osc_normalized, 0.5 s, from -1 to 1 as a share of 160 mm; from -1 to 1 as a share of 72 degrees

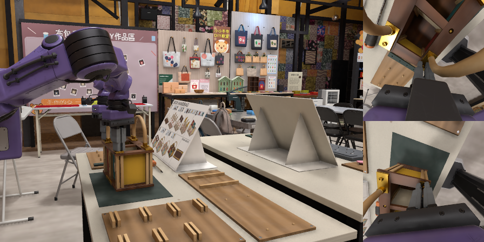R 409 -130 144, 0 0 -100, -92 -38 1, 8. L 417 71 145, -1 0 -100, -93 -38 1, 8. Base. Camera 143 -1082 363, 46 88 -14, 89 -46 0

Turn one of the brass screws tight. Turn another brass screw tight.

[0.000, 0.000, 0.000, -0.001, -0.004, -0.747, 0.89, -0.001, -0.002, 0.002, -0.008, -0.006, -0.748, 0.89, 0.000, 0.000, -0.001]
